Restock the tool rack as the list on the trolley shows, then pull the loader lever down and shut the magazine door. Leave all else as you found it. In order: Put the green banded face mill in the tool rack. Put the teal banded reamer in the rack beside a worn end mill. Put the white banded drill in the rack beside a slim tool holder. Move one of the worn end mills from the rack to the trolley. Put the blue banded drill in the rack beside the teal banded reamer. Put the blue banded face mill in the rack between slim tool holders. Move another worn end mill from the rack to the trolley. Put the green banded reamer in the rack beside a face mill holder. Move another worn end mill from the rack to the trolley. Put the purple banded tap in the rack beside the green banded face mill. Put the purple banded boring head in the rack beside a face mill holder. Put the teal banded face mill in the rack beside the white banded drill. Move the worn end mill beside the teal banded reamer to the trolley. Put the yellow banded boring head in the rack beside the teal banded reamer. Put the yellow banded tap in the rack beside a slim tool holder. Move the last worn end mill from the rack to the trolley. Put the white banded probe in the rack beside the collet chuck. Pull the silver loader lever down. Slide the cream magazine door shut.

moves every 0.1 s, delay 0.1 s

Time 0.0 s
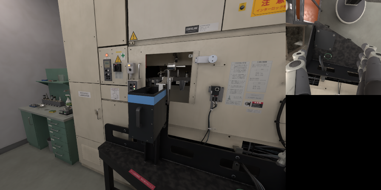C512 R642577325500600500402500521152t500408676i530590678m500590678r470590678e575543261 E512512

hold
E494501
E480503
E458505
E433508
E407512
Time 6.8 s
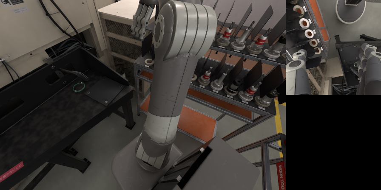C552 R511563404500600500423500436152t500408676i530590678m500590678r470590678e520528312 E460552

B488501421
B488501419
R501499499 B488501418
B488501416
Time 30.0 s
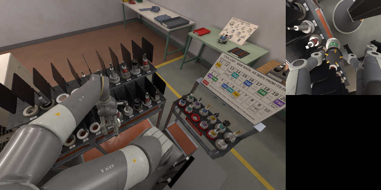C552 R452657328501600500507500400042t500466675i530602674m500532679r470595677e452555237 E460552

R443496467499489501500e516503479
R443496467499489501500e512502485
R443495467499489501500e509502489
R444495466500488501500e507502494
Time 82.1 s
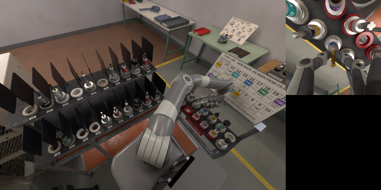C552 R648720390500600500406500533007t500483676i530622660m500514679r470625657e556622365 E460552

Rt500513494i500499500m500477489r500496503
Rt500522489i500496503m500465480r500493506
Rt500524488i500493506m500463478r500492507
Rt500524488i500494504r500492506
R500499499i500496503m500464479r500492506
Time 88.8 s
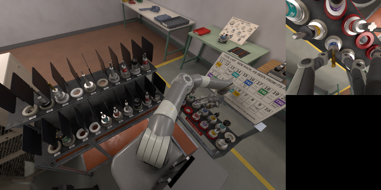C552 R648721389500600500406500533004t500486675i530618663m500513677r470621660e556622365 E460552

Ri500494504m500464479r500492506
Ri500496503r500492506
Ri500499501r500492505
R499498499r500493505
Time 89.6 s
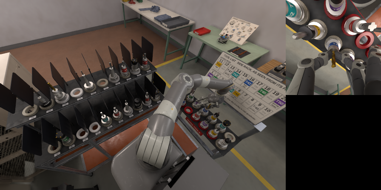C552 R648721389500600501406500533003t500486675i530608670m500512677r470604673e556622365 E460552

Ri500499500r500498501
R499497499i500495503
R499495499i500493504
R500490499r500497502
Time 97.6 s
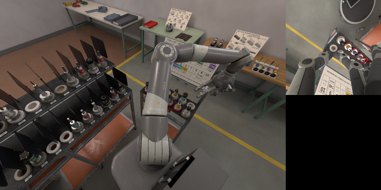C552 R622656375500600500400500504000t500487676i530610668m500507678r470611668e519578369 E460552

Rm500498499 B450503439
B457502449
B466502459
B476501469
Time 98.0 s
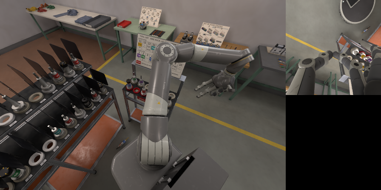C552 R622656375500600500400500504000t500487675i530610668m500507678r470611668e521578369 E460552

R498500502 B487501484
R497500503m500497499
hold
hold
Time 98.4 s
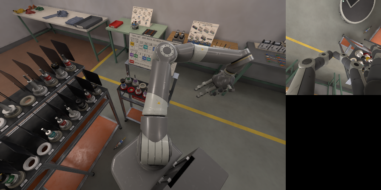C552 R622656375500600500400500504000t500487675i530610668m500507678r470611668e524578367 E460552

hold
hold
hold
hold
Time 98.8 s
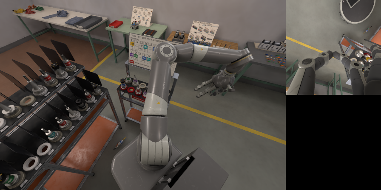C552 R622656375500600500400500504000t500487675i530610668m500507678r470611668e524578367 E460552

R491500500500497500500
R481500499500493500500
R464499500500487500500t500501499i500504497m500500499r500503497
R451499500500482500500t500497500i500510493m500505500r500510493
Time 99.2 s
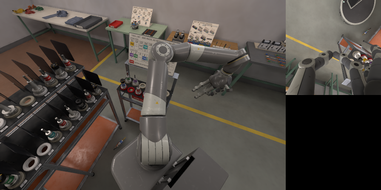C552 R616656375500600500400500496000t500487675i530610668m500507678r470611668e519578367 E460552

R441500500500479500500t500493500i500512491m500510500r500513490e443495496
R435499499500477500500t500494500i500510492m500508501r500511491e438496491
R433500499499476501500t500493501i500506495m500508501e437496486
R433500499499476501500t500495500m500506500r500504496e439496481
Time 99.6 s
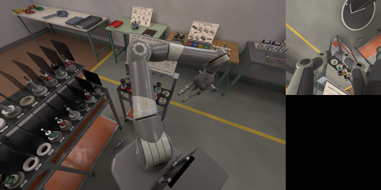C552 R590656375501600501407501464010t500482675i530622659m500516678r470621660e495575365 E460552

R434500500499476501500t500496500m500505500r500503497e440497476
R433500500499476501500t500496500m500504500e441498470
R433500499499476501500t500496500m500504500e443499466
R433500499499476501500t500495500m500504500r500503497e447500462
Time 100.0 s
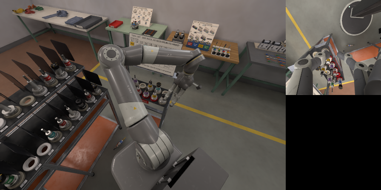C552 R560656375501600501426501432021t500477676i530624657m500521678r470620661e468574354 E460552

R433502500499475501500e450501458
R433504500499475501500t500496500m500504500r500503497e454502454
R434506500499476501500t500497500r500503497e459503452
R434508499500476501500t500496500m500504500r500503497e464504451
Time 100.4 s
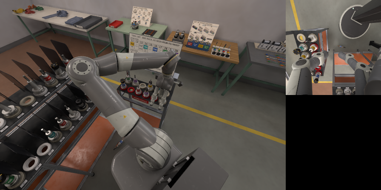C552 R531657375501600500456501410030t500472676i530624657m500525678r470618662e444575335 E460552

R434510500500475501500t500496500m500504500r500503497e468506451
R435513500499475501500t500496500m500504500r500503497e473507453
R435515500499476501500t500496500m500504500r500504496e479507455
R435516501499476501500t500496500m500504500e482508456
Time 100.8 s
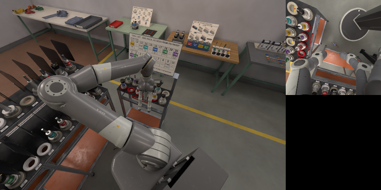C552 R503662375501600500492500400038t500468676i530624657m500530678r470616665e429579313 E460552

R435516501500476501500t500496500m500504500r500506495e486508459
R435516500500476501500t500496500m500503500e489508462
R435517500500476502500t500496500m500504500e491508466
R435517500500476501500t500496500r500505496e493509470
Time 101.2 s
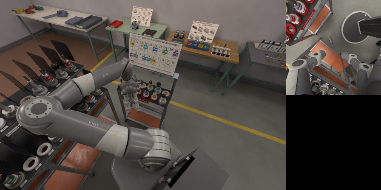C552 R474669375501600500529500404047t500464676i530624657m500534678r470617663e422583294 E460552

R435516501500476501500t500495500m500504500r500505496e494510475
R436516500500476501500m500503500r500505496e495511479
R441515500500478501500t500496500m500504500r500505496e496511485
R448513500500480501500t500496500m500504500
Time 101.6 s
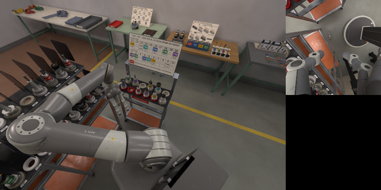C552 R446676374501600500561499421055t500460676i530624657m500538678r470622659e419588282 E460552

R462510501500485501500t500497500
R476506501500491501500
R488503501500496502500r500502498
hold
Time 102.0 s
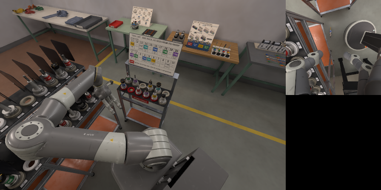C552 R431680374501600500576499434061t500457676i530624657m500541678r470623659e418591279 E460552

hold
R501500500500500500500
Rr500503497
R500502500
R500505500e500506500
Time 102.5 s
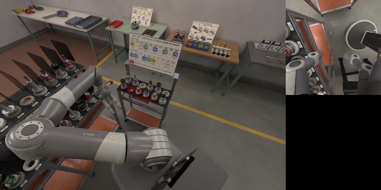C552 R431680374500600500576500435061t500457676i530624657m500541678r470623659e418591279 E460552

R500509500e500511500
R500513500e500515500
R500516500e500517500
R500520500e500519500
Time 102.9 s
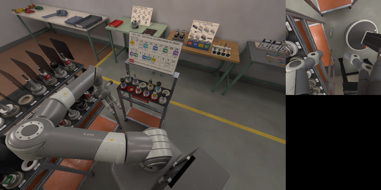C552 R431681374500600500576500435061t500457676i530624657m500541678r470622659e418591279 E460552

R500523500e500521501
R501525500e499523501
R501522500e499521500
R500518500e500518500
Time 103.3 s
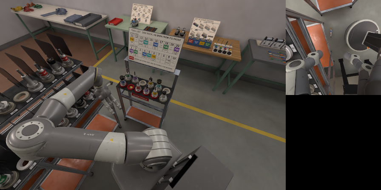C552 R431682374500600500576500435061t500457676i530624657m500541678r470622659e418592279 E460552

R500518500e500518500
R500518500e500518500
R500517500e500517500
R500517500e500517500
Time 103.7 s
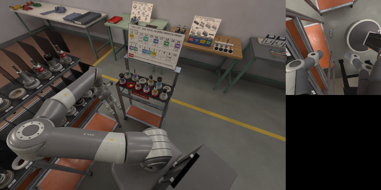C552 R431682374500600500576500435061t500457676i530624657m500541678r470622659e418592279 E460552

R501517500e500518500
R501518500e500518500
R500517500e501517500
R500519500e500519500
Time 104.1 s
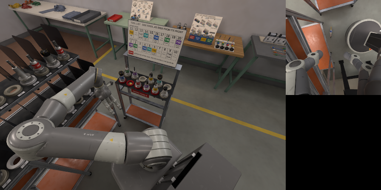C552 R431682374500600500576500435061t500457676i530624657m500541678r470622659e418592279 E460552

R500520500e500520500
R500519500e500520500
R500518500e500519500
R500518500e500518500
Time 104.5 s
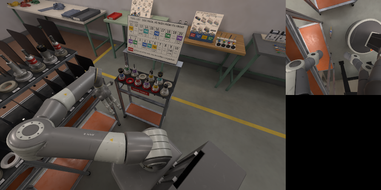C552 R431682374500600500576500435061t500457676i530624657m500541678r470622659e418592279 E460552

R500519500e500519500
R500519500e500519500
R500519500e500519500
R500518500e500519500
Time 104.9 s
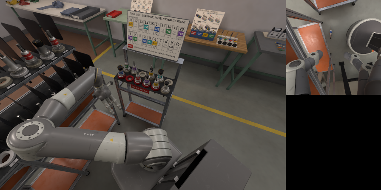C552 R431682374500600500576500435061t500457676i530624657m500541678r470622659e418592279 E460552

R501518500e500519500
R500518500e500518500
R500518500e500517500
R500517500e500517500
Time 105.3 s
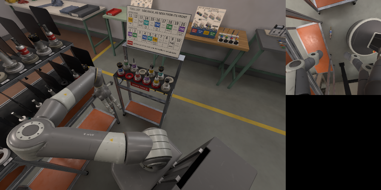C552 R431682374500600500576500435061t500457676i530624657m500541678r470622659e418592279 E460552

R501518500e500518500
R500519500e500519500
R500518500e500519500
R500517500e500518500
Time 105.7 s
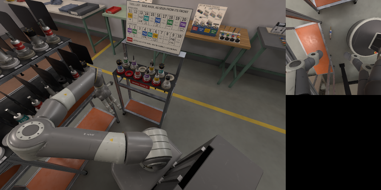C552 R431682374500600500576500435061t500457676i530624657m500541678r470622659e418592279 E460552

R500518500e500517500
R500518500e500517500
R500517500e500518500
R500517500e500518500
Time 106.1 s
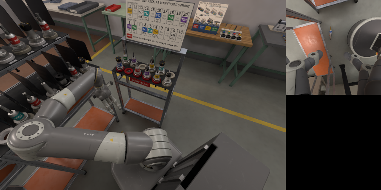C552 R431682374500600500576500435061t500457676i530624657m500541678r470622659e418592279 E460552

R500516500e501517500
R500514500e501517499
R500510500e501513499
R500505500e500508499
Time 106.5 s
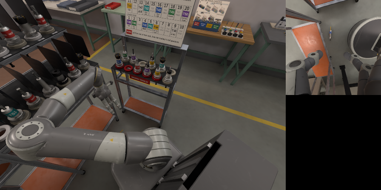C552 R431681374500600500576500435061t500457676i530624657m500541678r470622659e418591279 E460552

R500502501e500502500
hold
hold
hold
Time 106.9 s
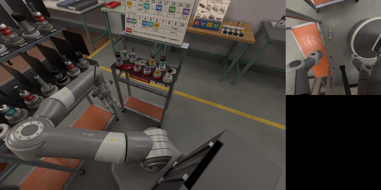C552 R431680374500600500576500435061t500457676i530624657m500541678r470622659e418591279 E460552

R500501500
R500504500e500504500
R501508500e500509500
R501512500e500513500
R500515500e500515500
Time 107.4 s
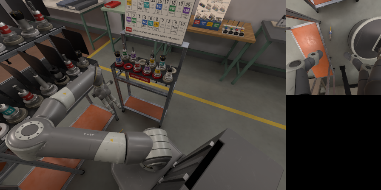C552 R431680374500600500576500435061t500457676i530624657m500541678r470622659e418590279 E460552

R500519500e500518500
R500523500e500521500
R500526500e499524500
R500525500e499523500
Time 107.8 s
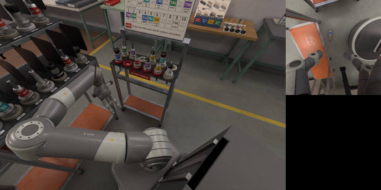C552 R431681374500600500576500435061t500457676i530624657m500541678r470622659e418590279 E460552

R500522500e500521500
R500521500e500521500
R500521500e500521500
R500521500e500521500
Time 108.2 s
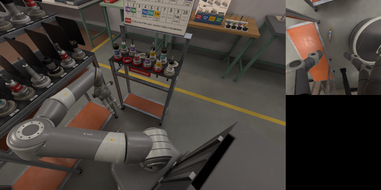C552 R431682374500600500576500435061t500457676i530624657m500541678r470622659e418591279 E460552

R501521500e500521500
R501520500e500521499
R500520500e500521499
R500522500e500521500
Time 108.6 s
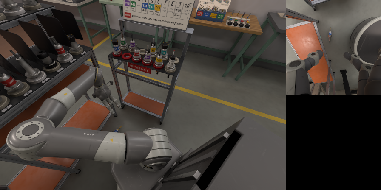C552 R431682374500600500576500435061t500457676i530624657m500541678r470622659e418591279 E460552

R500521500e500521500
R500521500e500521500
R500520500e500521499
R500521500e500522500
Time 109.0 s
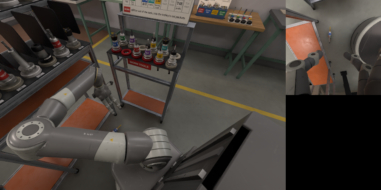C552 R431682374500600500576500435061t500457676i530624657m500541678r470622659e418591279 E460552

R500522500e500522500
R500521500e500521500
R500521500e500521500
R500521500e500521500
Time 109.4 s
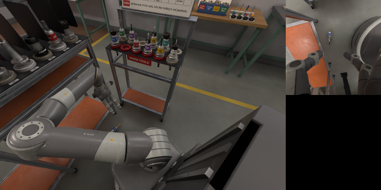C552 R431682374500600500576500435061t500457676i530624657m500541678r470622659e418591279 E460552

R500522500e500521500
R500521500e500521500
R500520500e500521499
R500520500e500521499
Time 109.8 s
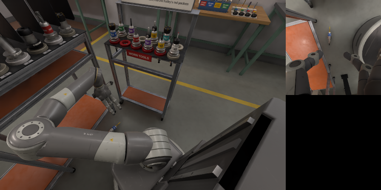C552 R431682374500600500576500435061t500457676i530624657m500541678r470622659e418591279 E460552

R500521500e500521500
R500521500e500521500
R500520500e500521500
R501520500e500521500
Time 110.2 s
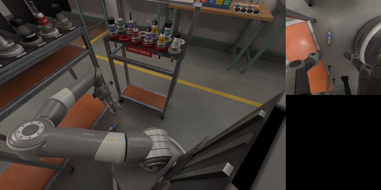C552 R431682374500600500576500435061t500457676i530624657m500541678r470622659e418591279 E460552

R500520500e500520500
R500519500e500519500
R500515500e501517499
R500511500e501514499
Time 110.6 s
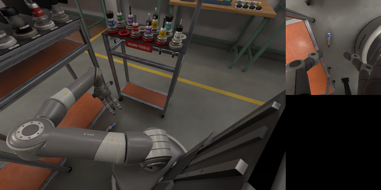C552 R431682374500600500576500435061t500457676i530624657m500541678r470622659e418591279 E460552

R500507500e500510499
Re500504500
R500502500
R500501500
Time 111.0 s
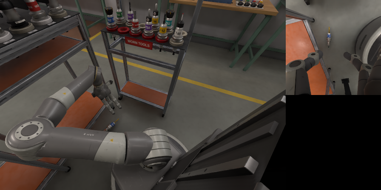C552 R431680374500600500576500435061t500457676i530624657m500541678r470622659e418591278 E460552

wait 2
R500501500
R500503500
R500507500e500507500
R500511500e500512500
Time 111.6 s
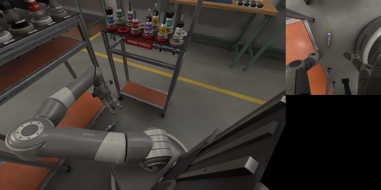C552 R431680374500600500576500435061t500457676i530624657m500541678r470622659e418591279 E460552

R500515500e500515500
R500517500e500517500
R500521500e500520500
R500525500e500522501
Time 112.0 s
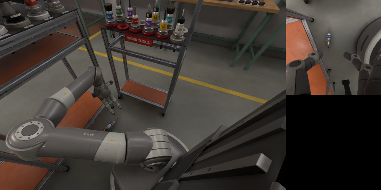C552 R431681374500600500576500435061t500457676i530624657m500541678r470622659e418591279 E460552

R500526500e499524501
R500521500e500521500
R501520500e500520500
R501521500e500520500
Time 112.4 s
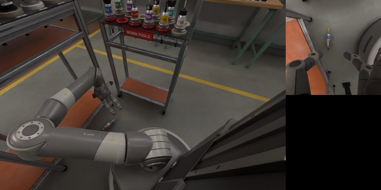C552 R431682374500600500576500435061t500457676i530624657m500541678r470622659e418592279 E460552

R500521500e500521500
R500520500e500521500
R500520500e500520499
R500520500e500520500
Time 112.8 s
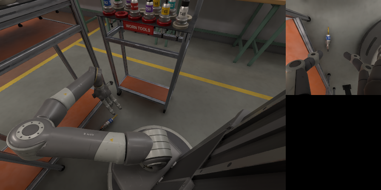C552 R431682374500600500576500435061t500457676i530624657m500541678r470622659e418592279 E460552

R500520500e500520500
R500521500e500521500
R500521500e500521500
R500521500e500521500
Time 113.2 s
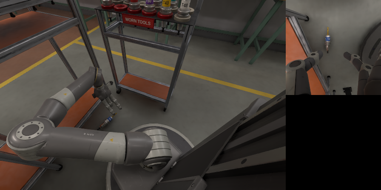C552 R431682374500600500576500435061t500457676i530624657m500541678r470622659e418592279 E460552

R500520500e500521500
R500521500e500521500
R500520500e500521500
R500521500e500521500
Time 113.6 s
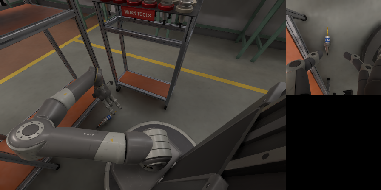C552 R431682374500600500576500435061t500457676i530624657m500541678r470622659e418592279 E460552

R500520500e500520500
R500520500e500520500
R500521500e500521500
R500521500e500521500
